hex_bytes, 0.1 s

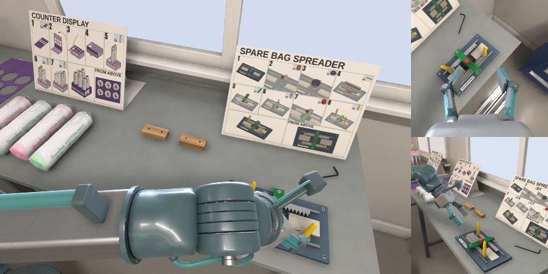R 157 428 168, 57 77 29, 46 0 -89, 70. Base. Camera 617, 1 75 66, 100 -2 0

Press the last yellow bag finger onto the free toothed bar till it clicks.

done
